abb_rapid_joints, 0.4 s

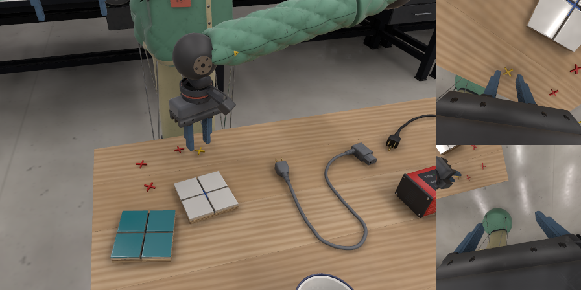R joints -15 125 34 126 -55 82 -132, 550 -331 295, 0 0 -100, 0 -100 0, 110. L joints 99 18 -101 102 97 -80 102, 701 -111 31, 0 0 -100, 33 -94 0, 34. Torso joints 540. Camera 1312 -229 521, -75 20 -63, 26 97 0
T_ROB_R: MoveAbsJ [-14.9,124.7,33.6,125.6,-54.6,82.0,-132.1], vmax, fine, tool0;
T_ROB_R: g_MoveTo 110.0;
T_ROB_L: MoveAbsJ [99.3,18.1,-101.3,101.9,96.7,-79.6,101.5], vmax, fine, tool0;
T_ROB_L: g_MoveTo 33.6;
Set_torso [540.3];

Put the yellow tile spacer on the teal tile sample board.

T_ROB_L: MoveAbsJ [98.3,18.1,-101.8,101.9,95.6,-79.0,101.7], vmax, fine, tool0;
